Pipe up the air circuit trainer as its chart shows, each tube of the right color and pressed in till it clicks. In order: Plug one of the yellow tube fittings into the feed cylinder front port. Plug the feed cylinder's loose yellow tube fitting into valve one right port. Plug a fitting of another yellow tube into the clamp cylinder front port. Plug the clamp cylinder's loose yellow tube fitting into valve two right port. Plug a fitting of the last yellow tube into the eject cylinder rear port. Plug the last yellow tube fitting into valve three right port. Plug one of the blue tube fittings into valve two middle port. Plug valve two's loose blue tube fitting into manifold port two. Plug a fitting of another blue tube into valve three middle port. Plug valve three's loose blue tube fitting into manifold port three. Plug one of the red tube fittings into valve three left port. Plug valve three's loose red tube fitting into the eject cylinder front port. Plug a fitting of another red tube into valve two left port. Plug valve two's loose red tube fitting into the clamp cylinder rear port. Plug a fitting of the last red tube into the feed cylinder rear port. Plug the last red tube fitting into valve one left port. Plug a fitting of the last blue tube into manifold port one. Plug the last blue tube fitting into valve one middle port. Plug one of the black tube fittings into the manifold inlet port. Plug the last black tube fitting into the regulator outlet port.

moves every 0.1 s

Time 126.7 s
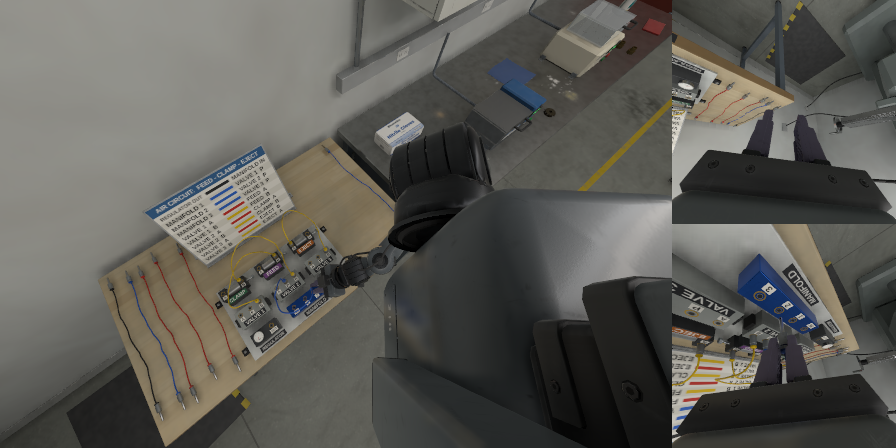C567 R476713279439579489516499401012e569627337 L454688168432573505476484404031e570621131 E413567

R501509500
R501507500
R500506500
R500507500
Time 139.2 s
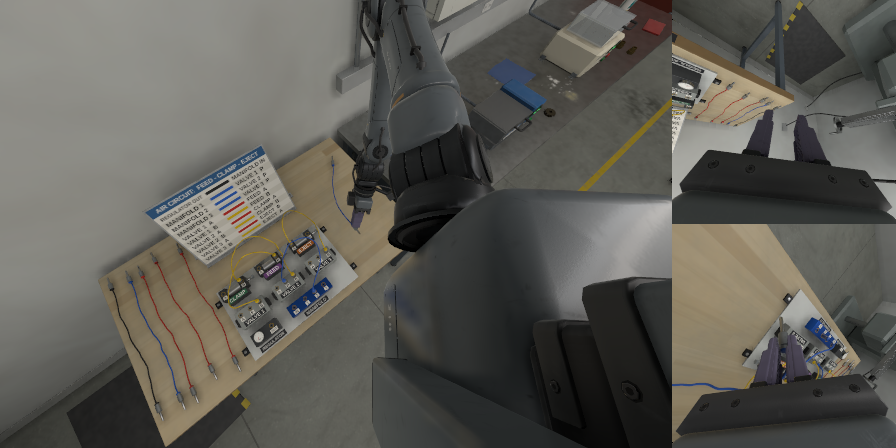C567 R513695331485588455505456411012e522559379 L454688168432573505476484404031e570621131 E413567

R448485475514516527500
R452491476515518523500
R459497479515520518500
R464502482515522513500e552576483
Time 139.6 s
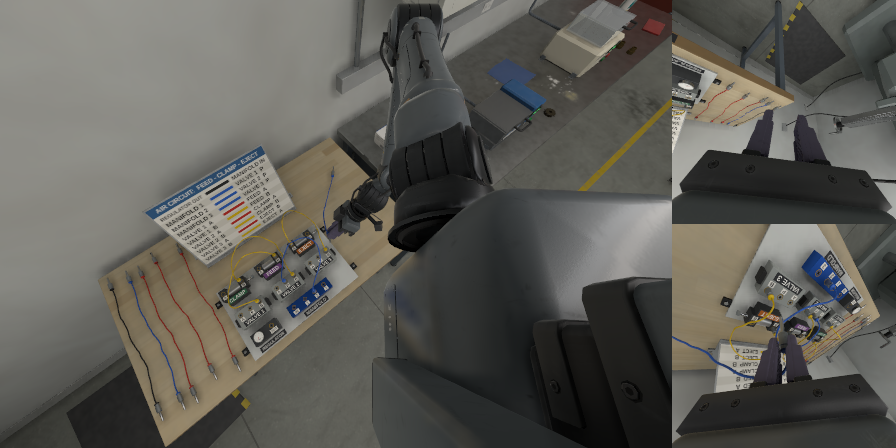C567 R489689319443581486493478403012e537576378 L454688168432573505476484404031e570621131 E413567

R470508484513523507500e545585469
R475513485512524503500e531591457
R480516485510523500500e522589444
R485518485508521497500e523581431
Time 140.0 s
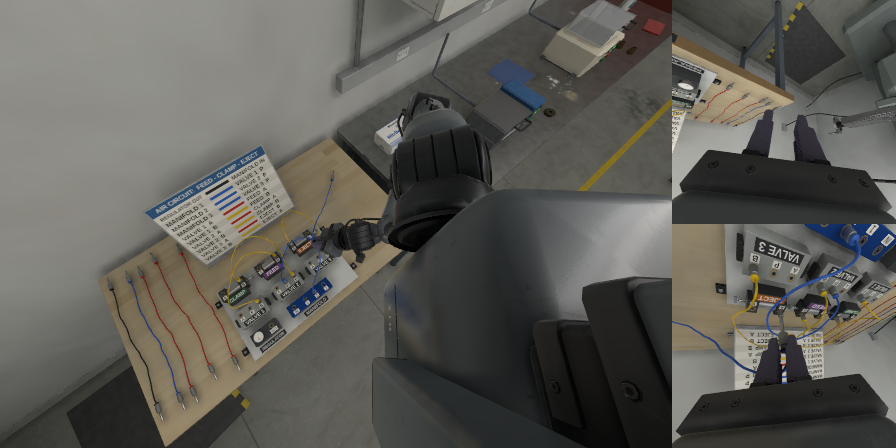C567 R478693313439577521460493408012e551612361 L454688168432573505476484404031e570621131 E413567

R492525489506517496500e526560432
R498536495503509497500e519533454
R504537499e509512479
R512528500
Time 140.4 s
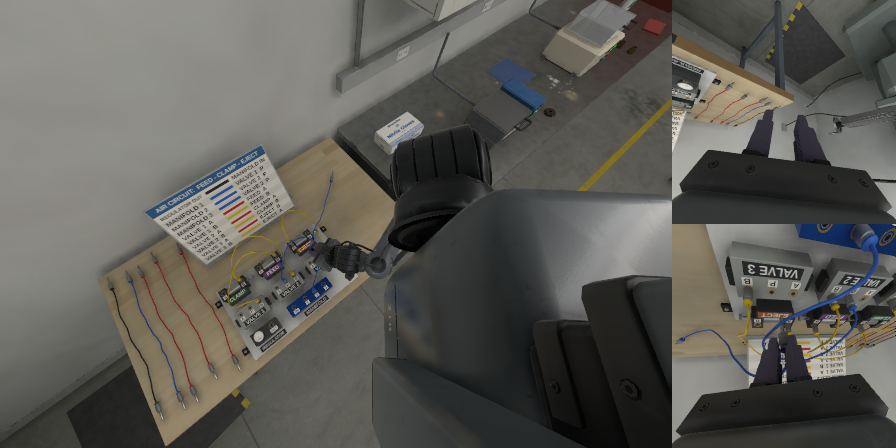C567 R476706310447577534446500416012e559629341 L454688168432573505476484404031e570621131 E413567

R514518499
R506510501
R498505503
hold
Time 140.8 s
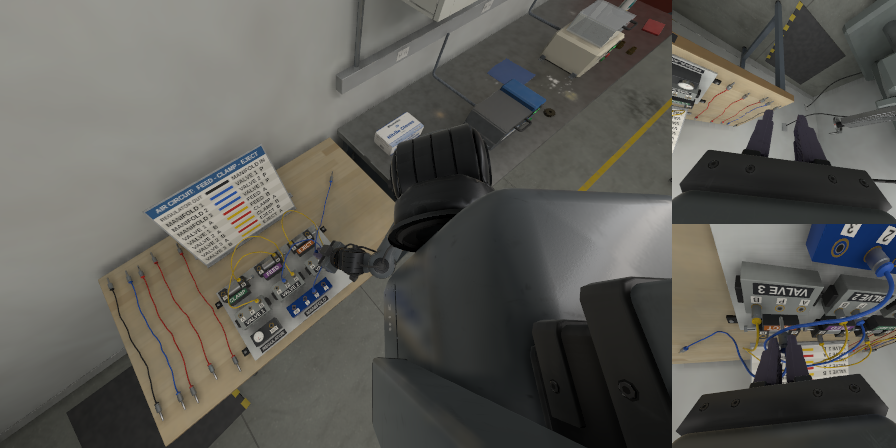C567 R479712311446577534447500415012e560629341 L454688168432573505476484404031e570621131 E413567

hold
hold
hold
R500504499
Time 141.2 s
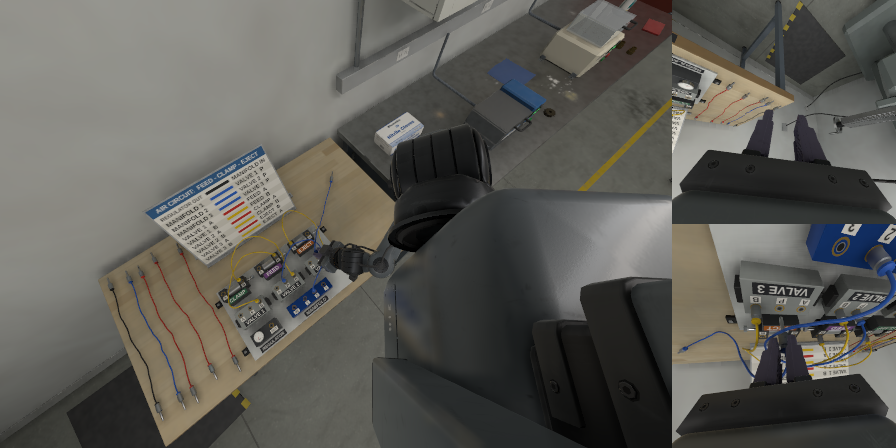C567 R479712311447577534447500415012e560629341 L454688168432573505476484404031e570621131 E413567

R501508499
R501508499
R500506500
R500506500
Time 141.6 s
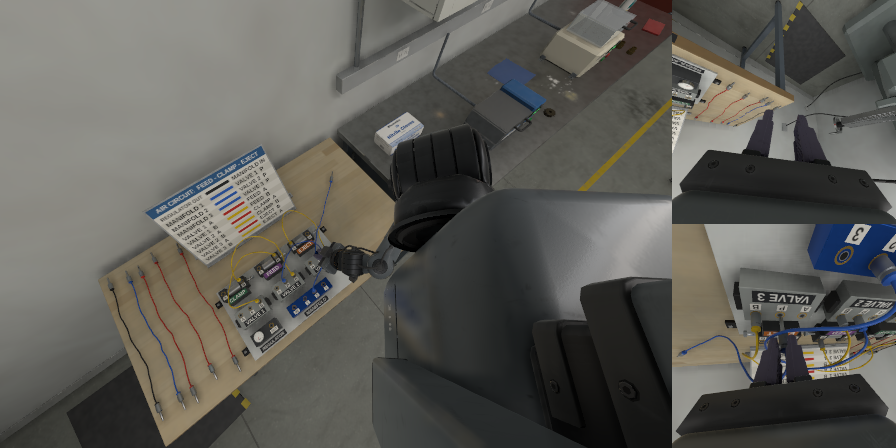C567 R479715310446577534447500415012e559630340 L454688168432573505476484404031e570621131 E413567

R500507500
R500505500
hold
hold
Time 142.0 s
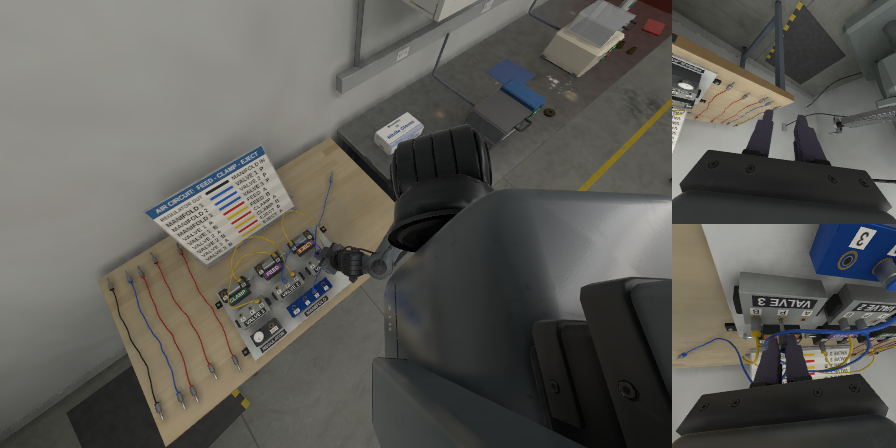C567 R479717310447577534447500415012e559630339 L454688168432573505476484404031e570621131 E413567

hold
hold
hold
R500510500
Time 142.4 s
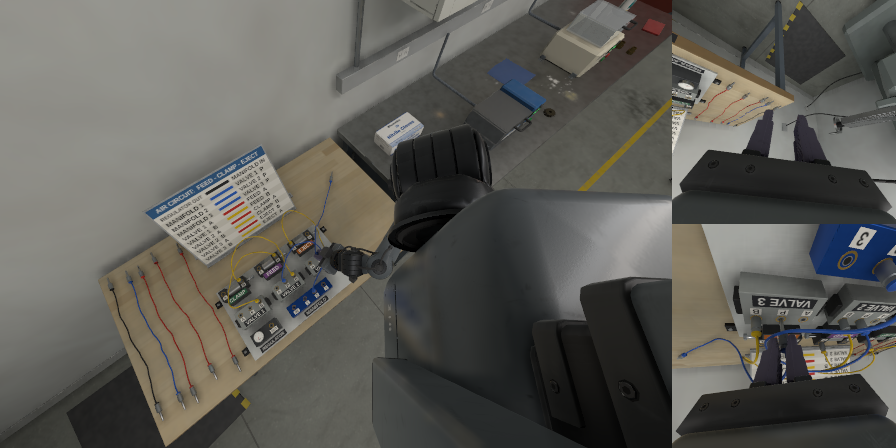C567 R479717310447578534447500415012e559630339 L454688168432573505476484404031e570621131 E413567

R500519500
R500523499
R501528499499500499500
R501523499
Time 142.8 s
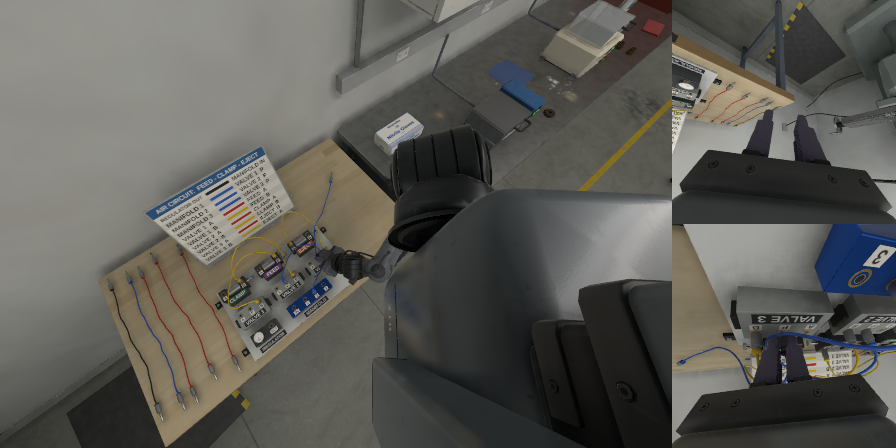C567 R479724310444575535446499416013e559633336 L454688168432573505476484404031e570621131 E413567

R500518499
R500514499
hold
hold
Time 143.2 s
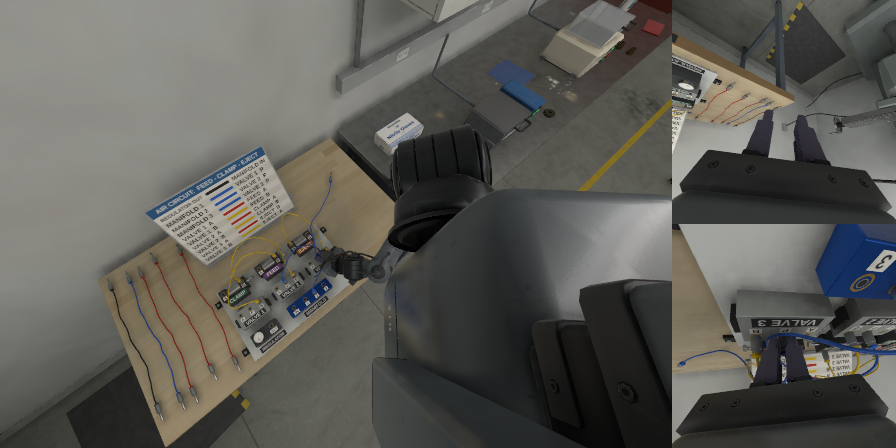C567 R479725310444575535446499416013e559633335 L454688168432573505476484404031e570621131 E413567

hold
R500506500499499498500
R500500500500500500500e497499504
R499498500e497500503
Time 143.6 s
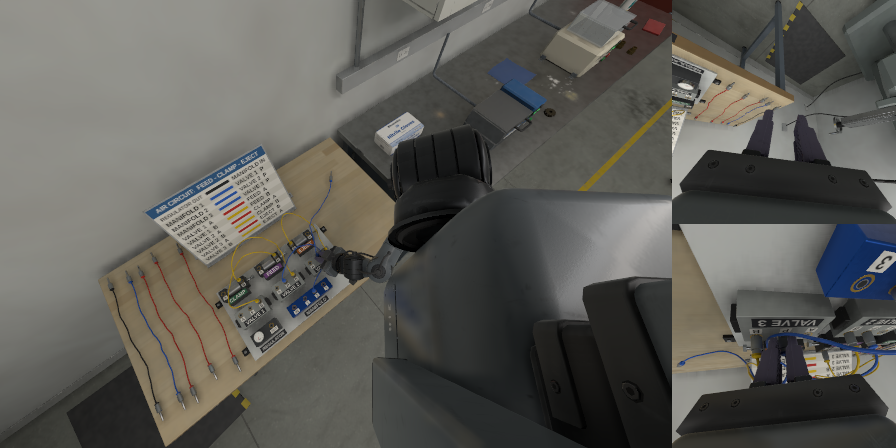C567 R479724311444575535446499416013e559633336 L454688168432573505476484404031e570621131 E413567

R499498500
hold
hold
R499498500500500501518
hold
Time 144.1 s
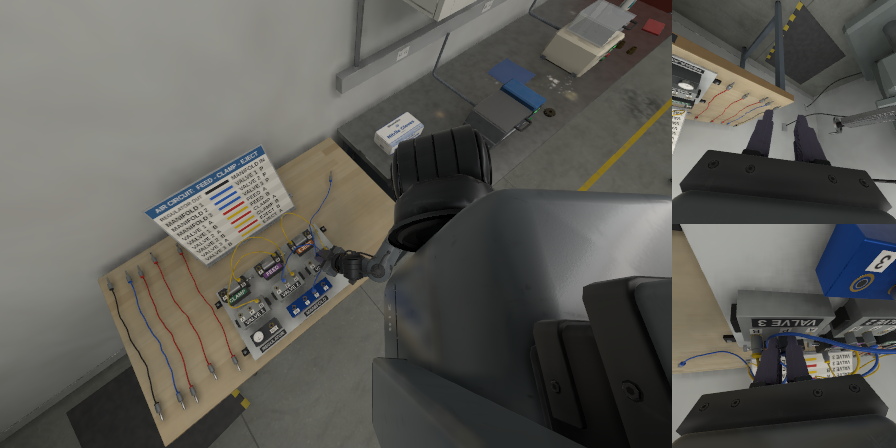C567 R479724311445575535446499416013e558633336 L454688168432573505476484404031e570621131 E413567

hold
hold
hold
hold
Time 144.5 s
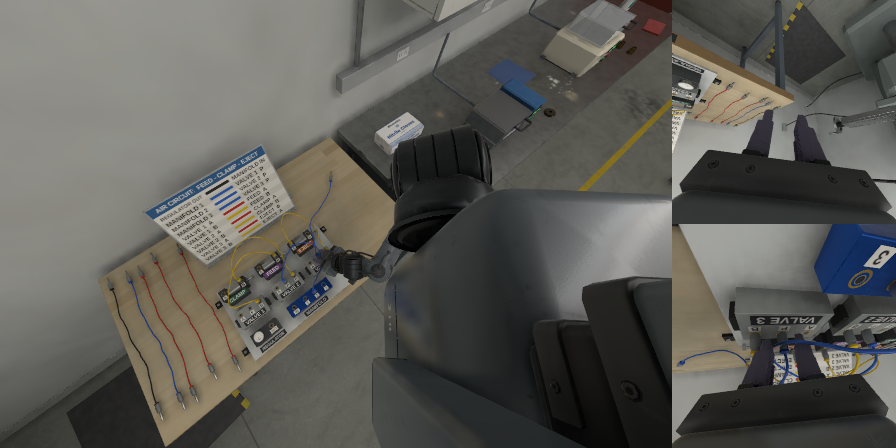C567 R479724311444575535446499416031e558633336 L454688168432573505476484404031e570621131 E413567

R502499499
R510488495
R518476489
R522470487
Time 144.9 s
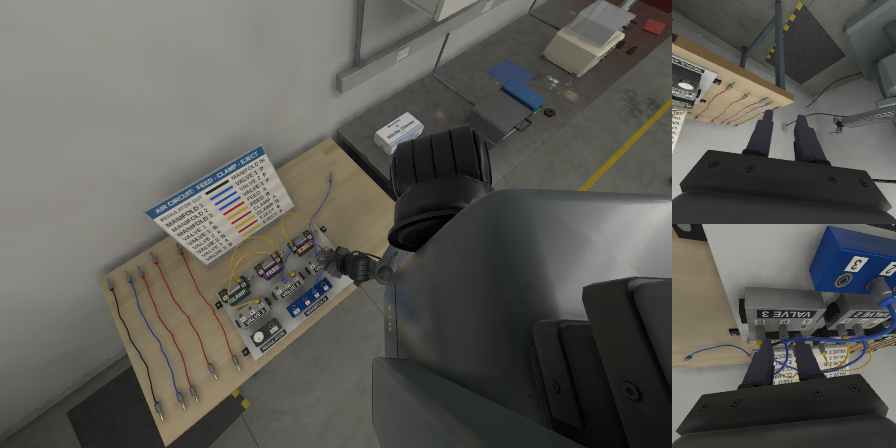C567 R483718308444575535446499416031e561631336 L454688168432573505476484404031e570621131 E413567

R520470487e520492495
R513475492e521493492
R504480497500499499500e519493493
R499476500501492495500e514488505
